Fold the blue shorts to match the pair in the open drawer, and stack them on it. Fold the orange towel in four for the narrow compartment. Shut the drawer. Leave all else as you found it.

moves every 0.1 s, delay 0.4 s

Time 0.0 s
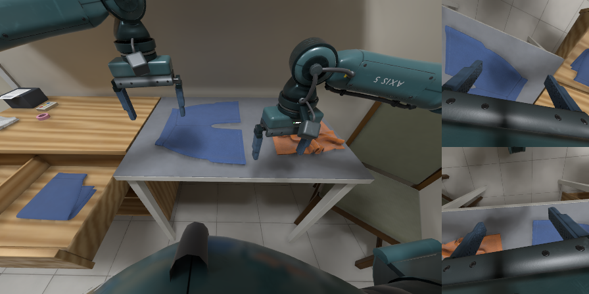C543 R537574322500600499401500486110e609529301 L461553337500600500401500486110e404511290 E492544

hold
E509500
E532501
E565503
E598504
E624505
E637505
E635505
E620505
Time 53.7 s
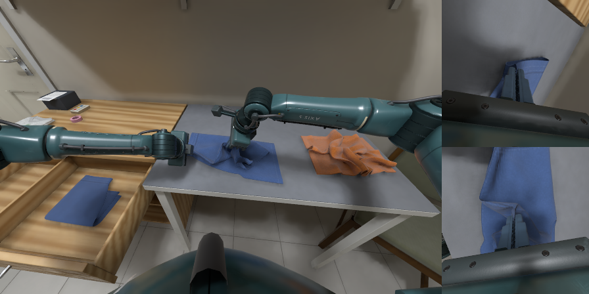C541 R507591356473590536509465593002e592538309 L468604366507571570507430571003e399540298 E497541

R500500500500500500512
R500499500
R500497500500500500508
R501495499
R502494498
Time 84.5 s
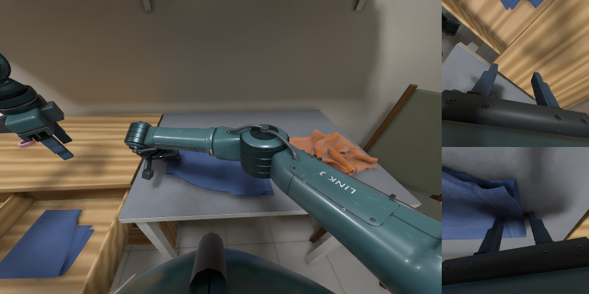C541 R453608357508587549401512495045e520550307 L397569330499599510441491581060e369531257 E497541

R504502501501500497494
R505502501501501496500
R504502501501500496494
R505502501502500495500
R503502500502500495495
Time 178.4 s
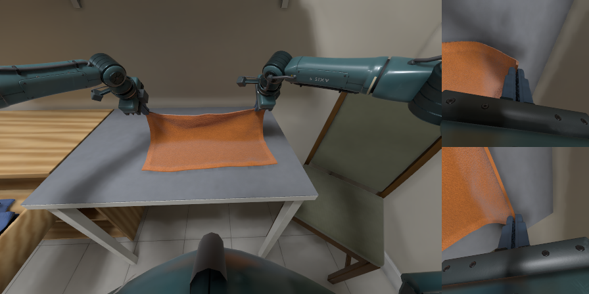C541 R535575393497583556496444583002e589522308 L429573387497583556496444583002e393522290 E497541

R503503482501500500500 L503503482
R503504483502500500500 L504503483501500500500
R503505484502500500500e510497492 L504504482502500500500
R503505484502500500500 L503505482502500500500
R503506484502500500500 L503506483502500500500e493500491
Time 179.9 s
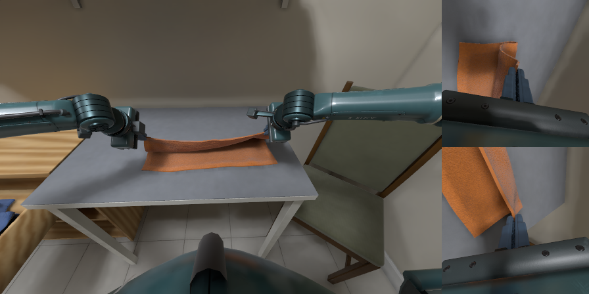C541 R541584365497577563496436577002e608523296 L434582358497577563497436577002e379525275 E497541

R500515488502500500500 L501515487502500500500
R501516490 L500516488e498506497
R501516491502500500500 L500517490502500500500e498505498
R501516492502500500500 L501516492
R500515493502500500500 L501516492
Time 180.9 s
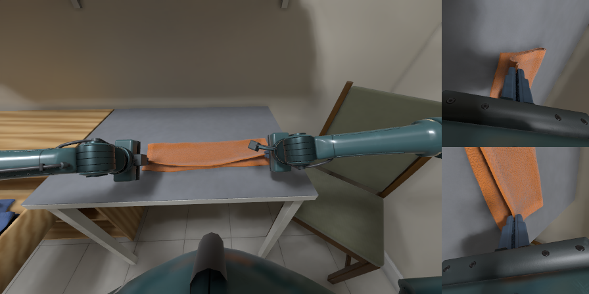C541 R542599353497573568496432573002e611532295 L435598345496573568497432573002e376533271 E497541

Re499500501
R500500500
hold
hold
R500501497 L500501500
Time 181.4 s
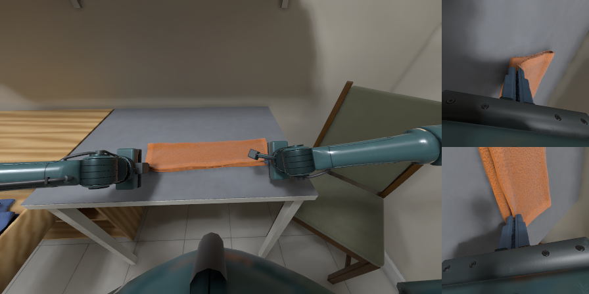C541 R542604351496572569497431572002e611535295 L434603344496572569497431572002e375535271 E497541

R500502495500500500510 L500501499500500500510
L500501499
R500501498
R500500499
R500499499500500500508 L500500500500500500507
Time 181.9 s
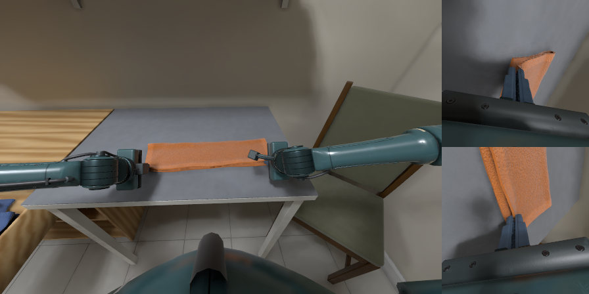C541 R542605351496572569497431572002e611535295 L435603344496572569497431572002e375536271 E497541

R500497498 L500497498
R500495496500500500503 L500494496500500500504
R501490492 L501490492
R501487490 L501487489
R500488491499498498500 L500489491499499499500
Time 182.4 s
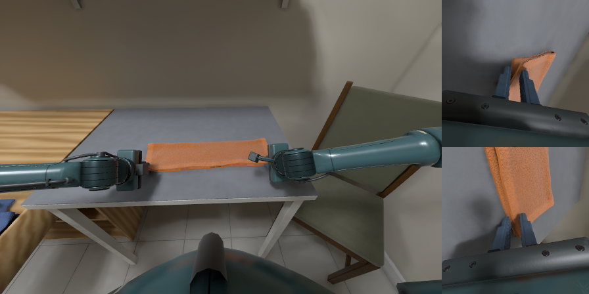C541 R542605350496572569497431572020e611535295 L435604343496572569497431572019e375536271 E497541

R500492493497496496504 L499493494497498497503
R501491494495493494500 L498493493494496496500
R502489493494491492503 L497490492492495496500
R501487494493490491500 L496489491492494495500
R500487495493489491500 L495489491492493495504
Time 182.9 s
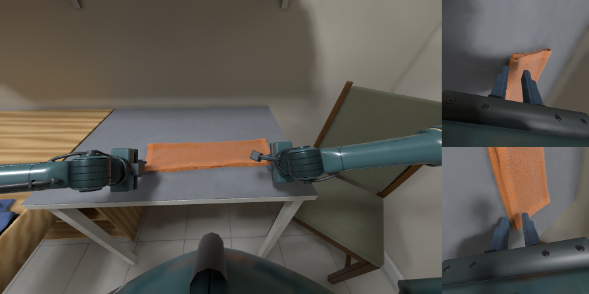C541 R542600346496573569495431572023e613533293 L435598339496573569496431572023e374534268 E497541

R500487495494488491500 L494488492492493495500
R501487496494488491505e497484497 L494488493492494495500
R501487498494489491500e498482497 L493487493492493496500
R500487499495489492500 L492487494493493496505
R500487499496488492500 L491487495493493496500
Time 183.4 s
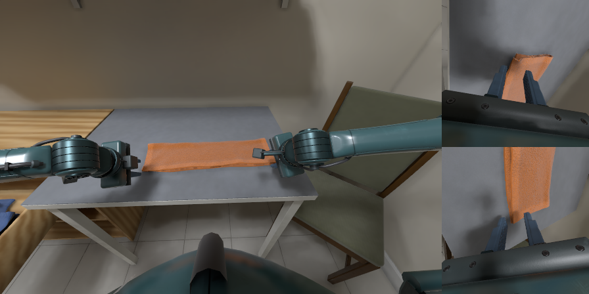C541 R542594342496580560473442577030e614526291 L433593335497581558483442580030e372532264 E497541

R499487500496487492504 L491486496493493496503
R498487502496487492500 L490485497493492496500
R498487503496487492500 L489485498493492496503
R498488504496487493500 L487484497493492496500
R497488505497487493503 L485483497493492497503
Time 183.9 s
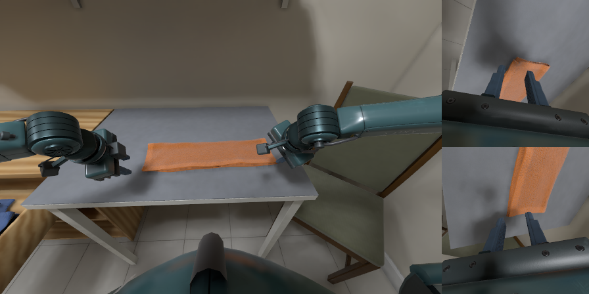C541 R543586341497586551448455573035e613518289 L429586331498589546468456584035e371529260 E497541

R496487507497487493500 L484483497493492497500e500492495
R496487508497486493500 L483483498493492497504e500493496
R495488509497486493500 L482483498493491498500
R495489510497487494500 L482483497493491498500
R496491508498489495500 L485486498495493499500
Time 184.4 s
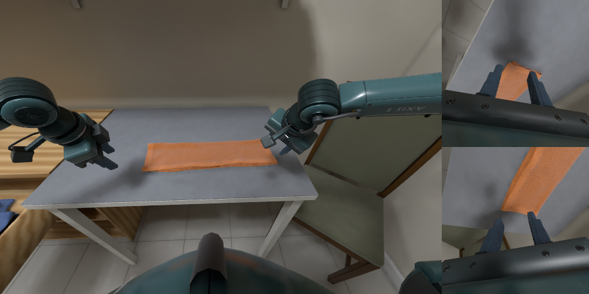C541 R541580343498590544426468560042e610513290 L422577329499594533453470583044e370527257 E497541

R497493506499492497503 L489490499496495499500
R499496503500496498500 L494495499
hold
R500500500500500500500 L500500500
hold
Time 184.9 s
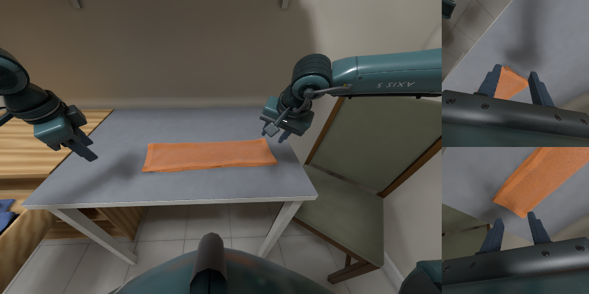C541 R539574348498592539411481541042e606510292 L414569328499598521439482578048e370525255 E497541

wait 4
B500503500
B501508500
B502515500
B503520499
B504525499
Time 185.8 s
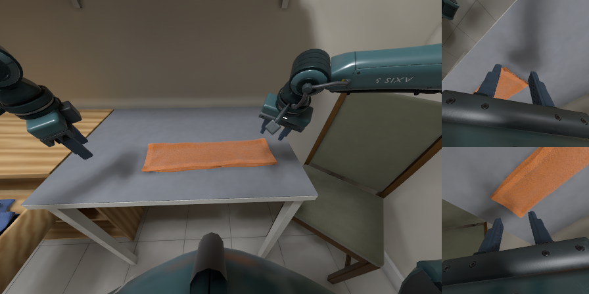C541 R539573348498592539409482538045e606510292 L412567328499598520438484577048e370525255 E497541

B504529499
B504532499
R499500500 B505534499
B505536499
B505536499
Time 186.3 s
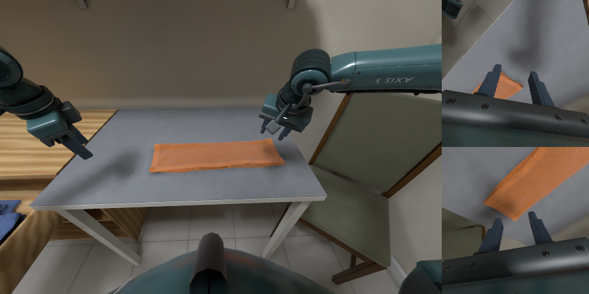C541 R539573348498592539409482538045e606510292 L412567328499598520438484577048e370525256 E497541

B505535499
B505532499
B504530499
B503526499
B503521500
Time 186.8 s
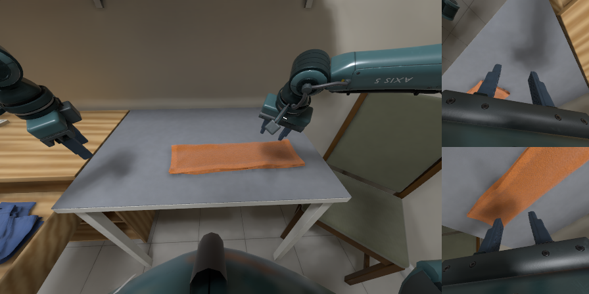C541 R539573348498592539409482538045e606510292 L412567327499598519438484577048e370525255 E497541

B503516500
B502511500
hold
hold
hold
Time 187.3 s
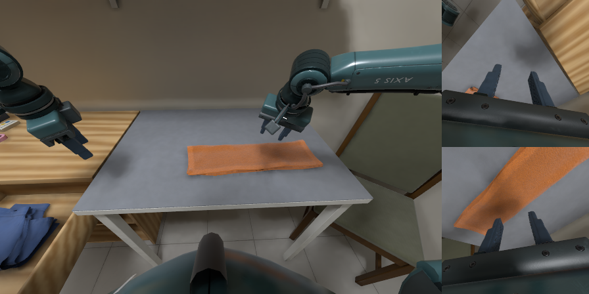C541 R539573348498592539409482538045e605510292 L412567328499598520438484577048e369525256 E497541

hold
hold
hold
hold
R499500500500501500500
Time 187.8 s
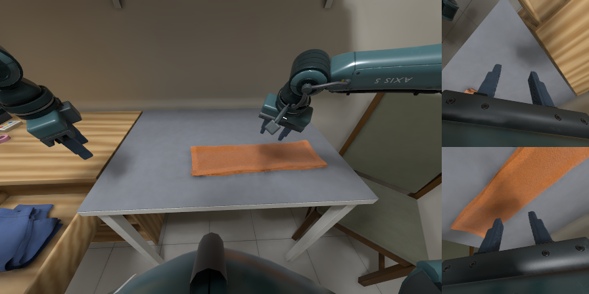C541 R539573348498592539409482538045e606510292 L412567328499598520438484577048e370525256 E497541

R497500500499503501500
R494500501499506502500
R491500501498509503500
R489501501497512503500
R487501501497513503500
R486501501497514504500
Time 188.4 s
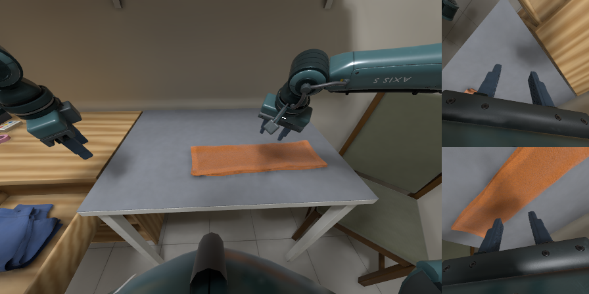C541 R538573348498592538410482540045e605510293 L412567328499598520438484577048e370525255 E497541

R486501502498515504500
R486502502497516504500
R485502501497516504500
R485502501497516504500
R485501501498516504500
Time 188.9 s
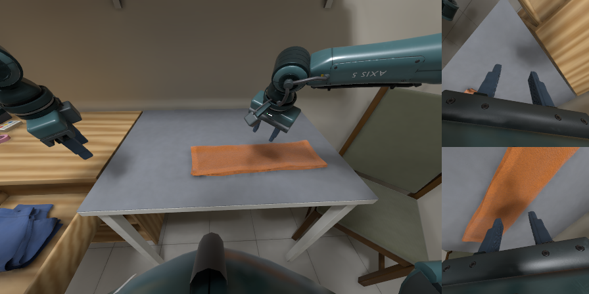C541 R533573349501594534420480557045e598508297 L412567327499598519438484577048e370525255 E497541

R485502501498516504500e483495506
R486503502498515504500
R486503502498515504500
R485503501498516504500
R485503501498516504500
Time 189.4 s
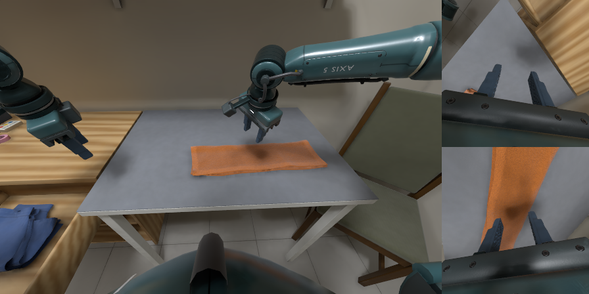C541 R524574350503596528445478581045e589508302 L412567328499598520438484577048e370525255 E497541

R485503502498516504500
R486503502498516504500
R486503501499515503500
R486503501499515503500
R485503502499516504500
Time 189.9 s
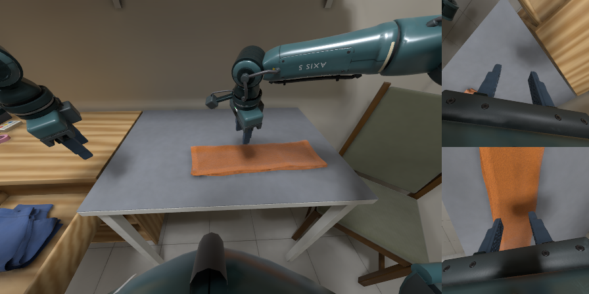C541 R516576350504597523473479594045e581507306 L412567328499598520438484577048e370525255 E497541

R485504502499516504500
R486504502499515503500
R486503502500516503500
R486504502500516503497
R486504501500515503500
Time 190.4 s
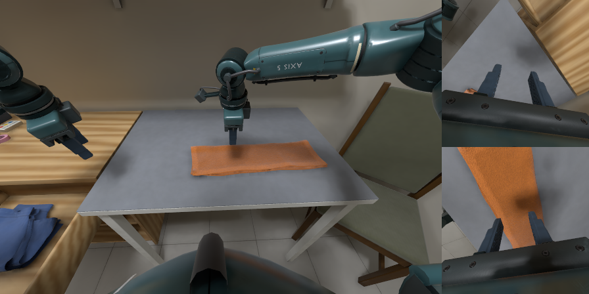C541 R509577351505598519500481598045e572508309 L412567328499598520438484577048e370525256 E497541

R486504502500516503500
R486505502500516503500
R487506501500516502500e483500501
R487506501500516502500
R486506502500516501500
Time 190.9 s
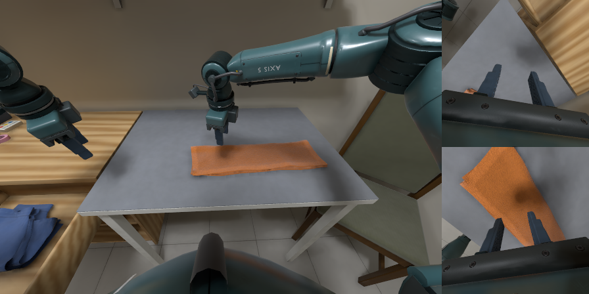C541 R500579352504599516533483593042e565510311 L412567327499598519438484577048e370525255 E497541

R487507502499516501500
R487507501499516501500
R487508501499516501500
R487508501499516501500
R487509502500516501500
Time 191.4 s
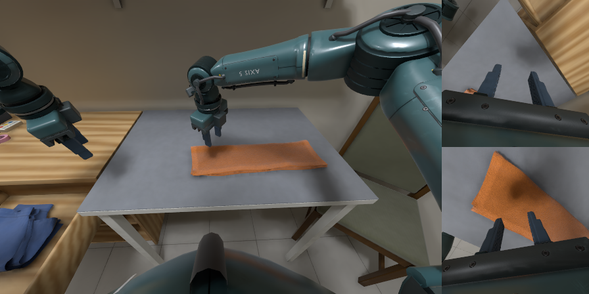C541 R493583353506599515561485578042e555511312 L412567328499598520438484577048e370525256 E497541

R487509502500516500500
R487509501499517500500
R487509501499517500500
R487509501499516500500
R488510501499516500500
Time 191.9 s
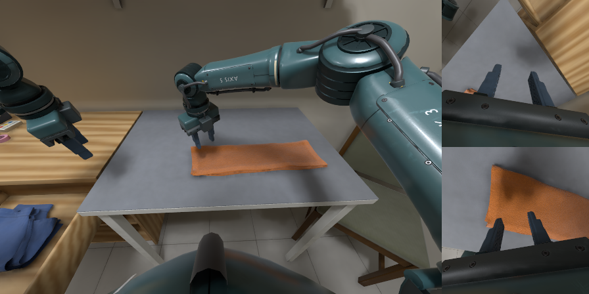C541 R486587354508599511582487556042e546515312 L412567327499598519438484577048e370525255 E497541

R488510501499515500500
R489509501499515499500
R490508501499513499500
R492507500499510500500
R495505500500507500500
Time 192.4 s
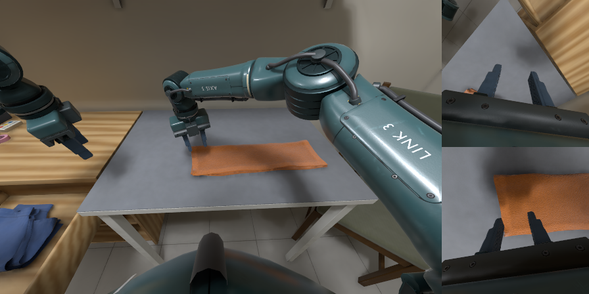C541 R479592354511599505595488528042e535521311 L412567328499598520438484577048e370525255 E497541

R497502501500504500500
R498501501500502500500
hold
hold
hold
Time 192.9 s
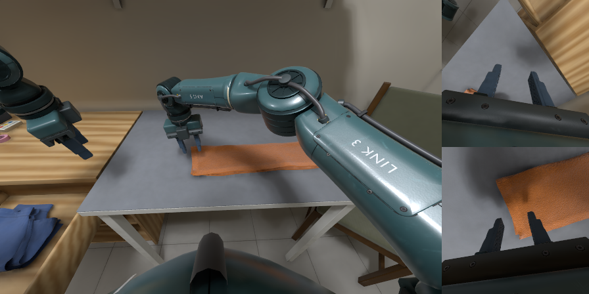C541 R474596354513599501599487507042e526527310 L412567327499598519438484577048e370525255 E497541

R501502500
R502505500
R503509499500500501500
R504511499
R504512500
R502511500
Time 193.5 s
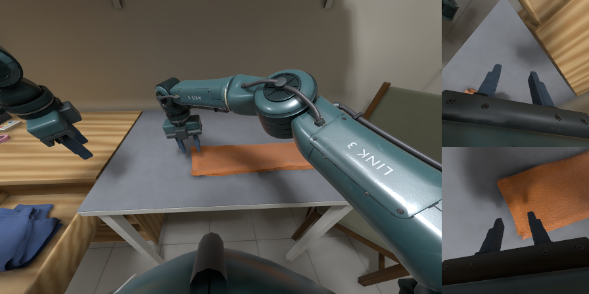C541 R474597355513599501599487506042e526528309 L412567328499598520438484577048e370525256 E497541

R501510500
R501509500
R501508500
R500507501
R500507501
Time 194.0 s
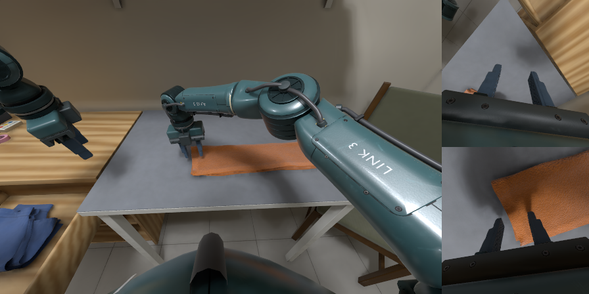C541 R475602354512599501599488506042e528530311 L412567327499598520438484577048e370525255 E497541

R499506500e501508501
R499505499
R500503500
hold
hold
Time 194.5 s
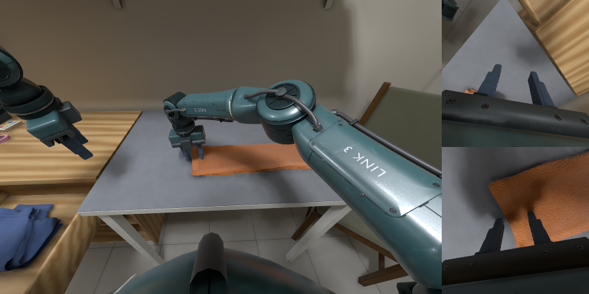C541 R476607355512599501599488506042e528533311 L412567328499598520438484577048e370525255 E497541

R501502500500500500495
R502502500500500499491
R503502500
R502502500500500499496
R502502500500500498500
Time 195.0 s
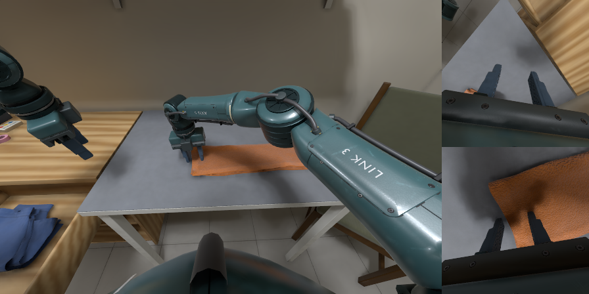C541 R475608354512599501599488506042e528535311 L412568328499598520438484577048e370525256 E497541

R502501500500500498496
R502502500500500497500
R502502500500500497495
R502502500500500497500
R502502500500500497496
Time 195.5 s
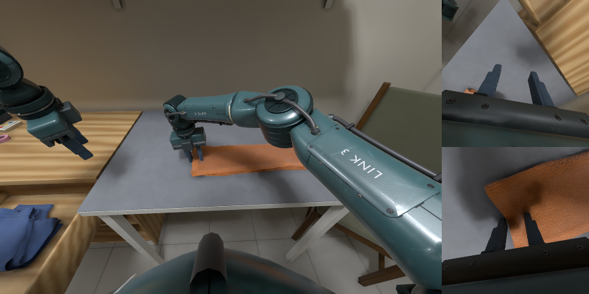C541 R477608355515599501599485505027e528535311 L412568328499598520438484577048e370525256 E497541

R503502500500500496500
R502501500500500496495
R503502500500500495500
R502502500500500495495e493510496
R503502500
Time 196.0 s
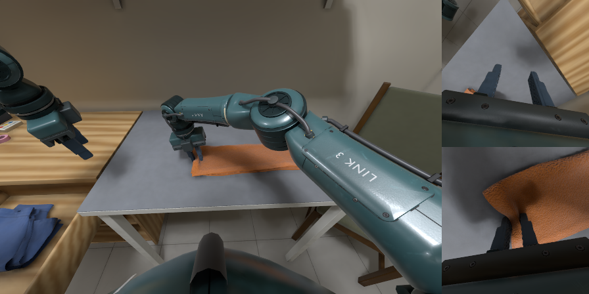C541 R478608355520598501598480505019e525535310 L412567328499598520438484577048e370525256 E497541

R503501500
hold
hold
hold
R501501500500500499495
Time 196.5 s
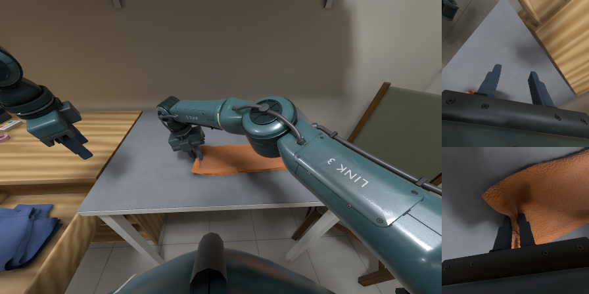C541 R479608355527596501596473505013e522538309 L412567328499598520438484577048e370525256 E497541

hold
R501501500500500500500
hold
R501501500500500500494
hold
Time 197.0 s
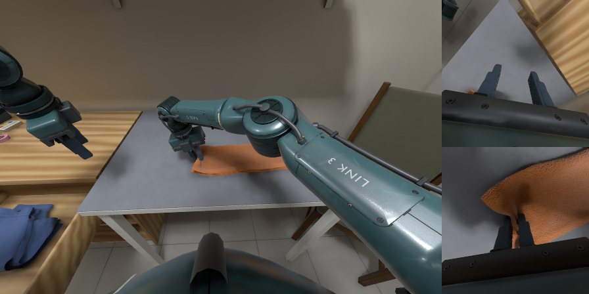C541 R479608355528596501596472505012e522538309 L412567328499598520438484577048e370525256 E497541

R500501500500500500495
R500501500500500501495
R501501500500500501495
hold
hold
hold
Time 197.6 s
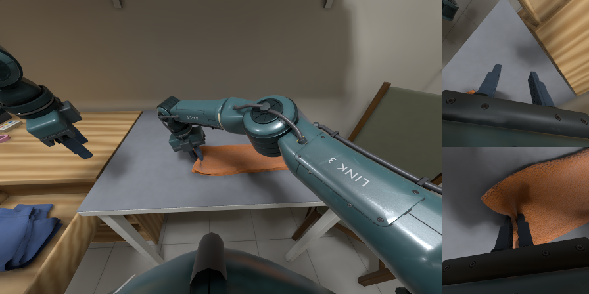C541 R479608355528596502596472505010e522538309 L412567328499598520438484577048e370525256 E497541

R500499500
R500496500
R500492501499500501500
R500489501500500503500
R501486501500500503500
R502483500500500503500
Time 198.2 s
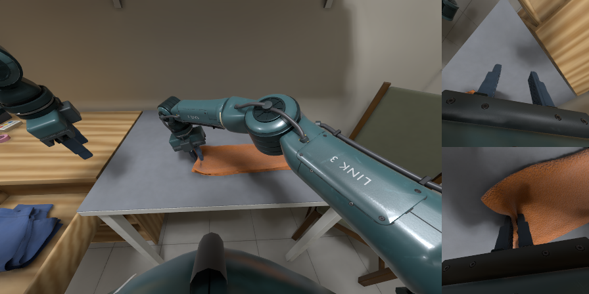C541 R480607354528596502596472505009e523537309 L412567328499598520438484577048e370525256 E497541

R503480500499500504500
R505478501499500505500
R507476501500500505500
R508475501500500505500
R510475501499500506500
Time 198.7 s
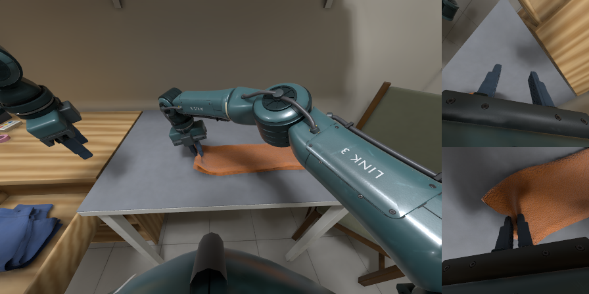C541 R480602355525597501597475506009e527532310 L412567328499598520438484577048e370525255 E497541

R512476501499500506500
R514476501500500505500
R516477501500500505500
R517477502499500507500
R519478502499500508500
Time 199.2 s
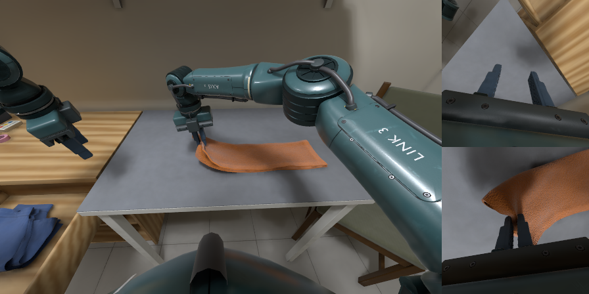C541 R484588355515599501599485506009e538523313 L412567328499598520438484577048e370525255 E497541

R520480502499500508500
R522481502499500507500
R523482502499500507500
R524483501500500508500
R525485502500500508500
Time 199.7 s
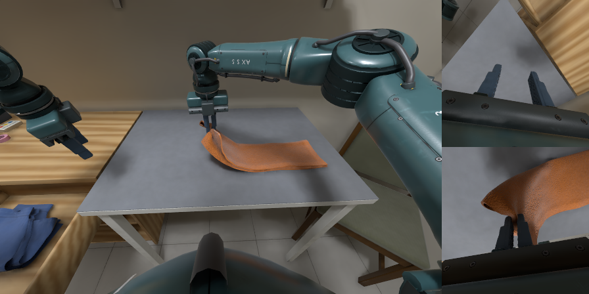C541 R493575356503600500600497506008e553516313 L412567327499598519438484577048e370525255 E497541

R526486502499500508500
R527488502499500508500
R528489502499500508500
R529491502499500507500e529501490
R529493502499500507500
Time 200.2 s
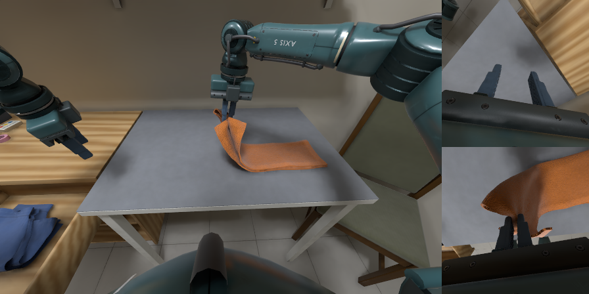C541 R506566357489599500599511506008e571513311 L412567328499598520438484577048e370525255 E497541

R529494502500500508500
R530496502500500508500
R530498502499500507500
R530500503499500507500
R529501503500500507500
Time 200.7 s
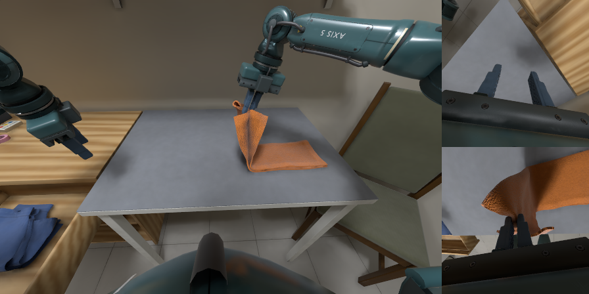C541 R521560359475597498597525505008e588514306 L412567328499598520438484577048e370525255 E497541

R530502502500500506500
R529504502499500506500
R529505503499500506500
R529507503500500506500
R528509502500500506500
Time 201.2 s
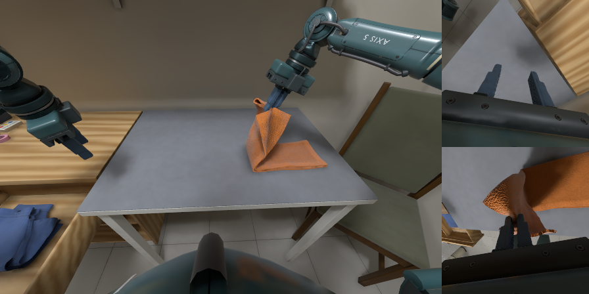C541 R537559360462592498592538505008e601520300 L412567327499598519438484577048e370525255 E497541

R527511502500500506500
R526512502499500506500
R525513502499500506500
R524514502500500506500
R522516502500500506500
